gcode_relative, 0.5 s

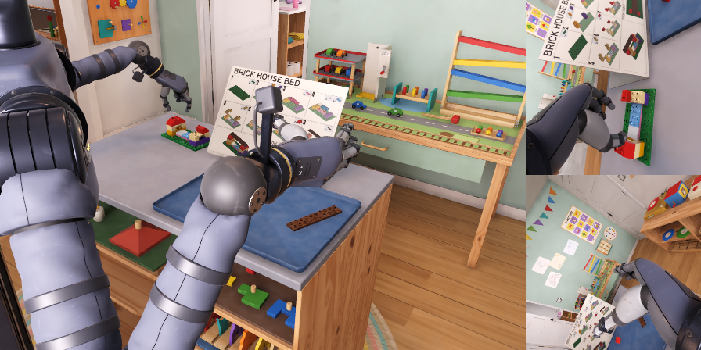R 443 -242 1174, 40 92 3, 90 -39 -19, 96, tips 15 -12 123, 21 106 124, 4 106 125, -13 107 122, -28 104 102. L 439 639 908, 10 24 -97, -90 43 1, 30, tips 15 -16 124, 15 -78 125, 7 -44 74, -10 -40 66, -21 -39 60. Base. Camera 123 -782 1421, 36 80 -47, 92 -40 2

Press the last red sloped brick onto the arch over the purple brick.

T2 G91 G1 X43.5 Y-129.8 Z-14.1 A10.7 B-5.0 C-0.5 S29.6
